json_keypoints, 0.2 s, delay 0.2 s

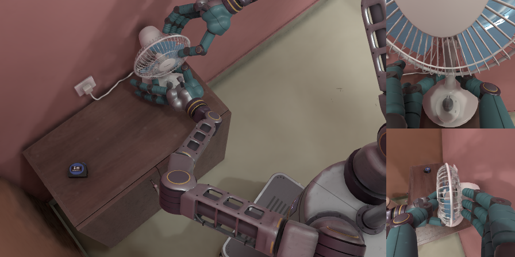R 871 -202 310, 46 69 -57, 85 -52 6, 69, tips 0 -51 232, 37 46 235, 0 46 235, -37 47 234. L 922 -144 93, 92 -30 -26, -31 -95 0, 23, tips 0 26 231, 37 -138 226, 0 -25 234, -37 -138 226. Camera 259 475 1840, 22 -26 -94, -80 -60 -2
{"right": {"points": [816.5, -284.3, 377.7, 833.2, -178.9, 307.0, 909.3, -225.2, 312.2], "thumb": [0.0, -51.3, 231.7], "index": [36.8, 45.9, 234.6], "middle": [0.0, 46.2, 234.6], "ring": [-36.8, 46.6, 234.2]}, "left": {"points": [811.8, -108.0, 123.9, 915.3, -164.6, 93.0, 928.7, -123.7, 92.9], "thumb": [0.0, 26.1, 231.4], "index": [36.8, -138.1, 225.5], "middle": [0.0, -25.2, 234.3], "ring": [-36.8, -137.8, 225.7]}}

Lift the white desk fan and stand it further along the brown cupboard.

{"right": {"points": [799.2, -228.7, 433.1, 823.8, -127.9, 362.2, 886.7, -166.9, 367.5], "thumb": [0.0, -32.0, 227.5], "index": [36.9, 36.0, 232.5], "middle": [0.0, 37.8, 233.3], "ring": [-36.9, 36.4, 231.7]}, "left": {"points": [797.9, -50.3, 182.0, 904.2, -99.3, 152.0, 912.8, -72.6, 152.0], "thumb": [0.0, 7.9, 224.4], "index": [36.9, -124.4, 232.3], "middle": [0.0, 3.3, 221.8], "ring": [-36.9, -125.1, 231.5]}}
